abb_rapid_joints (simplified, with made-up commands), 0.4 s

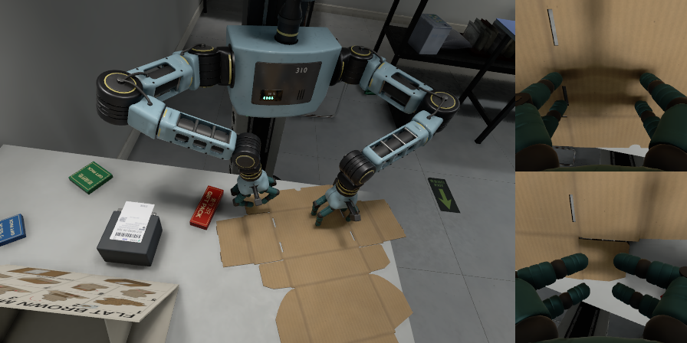R joints 105 51 -116 129 -89 61 -17, 362 -113 43, 0 22 -98, 2 -98 -22, 22, tips 19 -19 109, 19 19 109, -19 19 109, -19 -20 109. L joints 90 38 -102 108 -94 79 -18, 431 110 24, 0 1 -100, 1 -100 -1, 84, tips 19 50 131, 19 -50 131, -19 -50 131, -19 50 131. Torso joints 605. Base. Camera 854 -293 770, -62 21 -75, 20 97 11
T_ROB_R: MoveAbsJ [104.6,51.3,-116.0,128.5,-88.6,60.8,-16.8], v10, fine, tool0;
T_ROB_R: g_MoveTo 22.2;
T_ROB_R: Set_thumb [18.6,-19.2,109.3];
T_ROB_R: Set_index [18.6,19.1,109.0];
T_ROB_R: Set_middle [-18.6,19.3,109.1];
T_ROB_R: Set_ring [-18.6,-19.7,109.2];
T_ROB_L: MoveAbsJ [90.4,37.5,-102.4,108.0,-93.6,78.7,-18.4], v10, fine, tool0;
T_ROB_L: g_MoveTo 83.5;
T_ROB_L: Set_thumb [18.7,49.7,131.2];
T_ROB_L: Set_index [18.6,-50.0,131.0];
T_ROB_L: Set_middle [-18.6,-50.1,131.4];
T_ROB_L: Set_ring [-18.6,50.1,131.4];
Set_torso [604.7];
Set_base [0.0,0.0,0.0];

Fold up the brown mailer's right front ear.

T_ROB_R: MoveAbsJ [100.8,59.1,-119.0,130.3,-92.2,56.4,-22.6], v100, fine, tool0;
T_ROB_R: g_MoveTo 23.0;
T_ROB_R: Set_thumb [18.6,-19.7,109.6];
T_ROB_R: Set_index [18.6,20.0,109.7];
T_ROB_R: Set_middle [-18.6,19.6,109.3];
T_ROB_R: Set_ring [-18.6,-20.0,109.4];
T_ROB_L: MoveAbsJ [88.5,36.1,-103.3,105.9,-95.2,77.0,-18.7], v30, fine, tool0;
T_ROB_L: g_MoveTo 83.6;
T_ROB_L: Set_thumb [18.7,49.5,131.1];
T_ROB_L: Set_index [18.6,-49.7,131.0];
T_ROB_L: Set_ring [-18.6,50.0,131.4];
